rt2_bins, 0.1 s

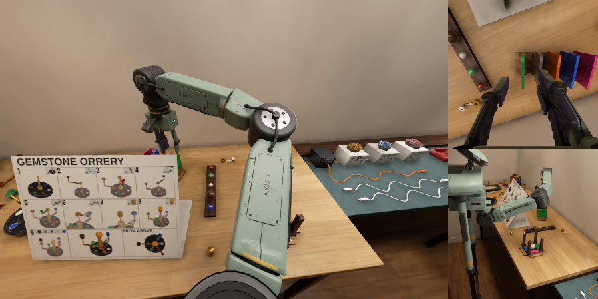R 681 264 158, 0 0 -100, 19 98 0, 46. Base. Camera 242 9 513, 78 8 -62, 10 -99 0

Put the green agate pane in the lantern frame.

0 128 128 119 128 128 128 208 128 128 128
